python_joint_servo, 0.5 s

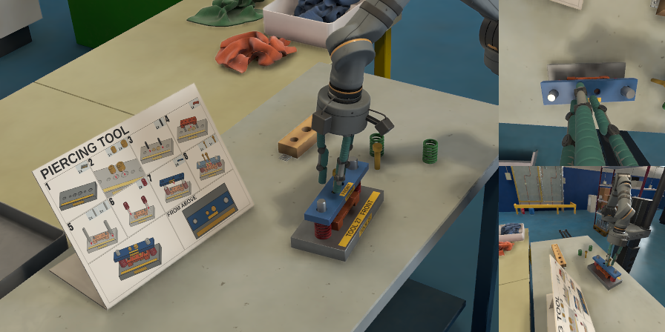R joints 6 -70 36 96 -21 50 6, 423 349 127, 12 4 -99, 77 -64 7, 30. Torso joints 823. Base. Camera -315 1513 1081, 53 -65 -55, -80 -59 -8
arm.servo_j([0.102, -1.220, 0.631, 1.681, -0.361, 0.869, 0.106])
arm.gripper.move(0.030)
torso.move(0.823)
base.move(0.000, 0.000, 0.000)

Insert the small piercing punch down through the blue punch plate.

arm.servo_j([0.041, -1.084, 0.677, 1.567, -0.282, 1.044, -0.120])
